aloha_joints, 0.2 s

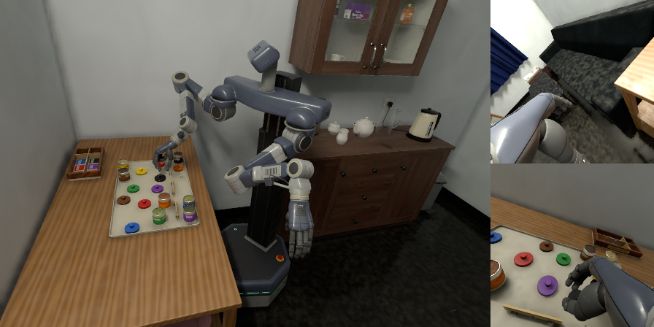R joints 85 101 -115 136 32 -58 124, 387 -297 89, 23 24 -94, 73 -68 1, 18, tips 15 30 125, 24 64 125, 6 64 125, -10 40 66, -21 39 60. L joints -20 61 66 116 -46 -94 -36, 421 415 145, 0 -1 -100, -77 -64 0, 96, tips 15 12 123, 21 -106 124, 4 -106 125, -13 -107 122, -28 -104 102. Torso joints 518. Base. Camera 1074 670 817, -70 -50 -50, -62 78 9
[-0.345, 1.072, 1.146, 2.027, -0.806, -1.643, -0.633, 1.00, 0.015, 0.012, 0.123, 0.021, -0.106, 0.124, 0.004, -0.106, 0.125, -0.013, -0.107, 0.122, -0.028, -0.104, 0.102, 1.483, 1.763, -2.010, 2.373, 0.560, -1.019, 2.161, 0.19, 0.015, 0.030, 0.125, 0.024, 0.064, 0.125, 0.006, 0.064, 0.125, -0.010, 0.040, 0.066, -0.021, 0.039, 0.060, 0.518, 0.000, 0.000, 0.000]

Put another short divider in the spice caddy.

[-0.346, 1.069, 1.148, 2.027, -0.803, -1.641, -0.633, 1.00, 0.015, 0.012, 0.123, 0.021, -0.106, 0.124, 0.004, -0.106, 0.125, -0.013, -0.107, 0.122, -0.028, -0.104, 0.102, 1.452, 1.725, -2.053, 2.417, 0.479, -0.995, 2.148, 0.19, 0.015, 0.030, 0.125, 0.023, 0.064, 0.125, 0.006, 0.064, 0.125, -0.010, 0.040, 0.065, -0.021, 0.039, 0.060, 0.519, 0.000, 0.000, 0.000]
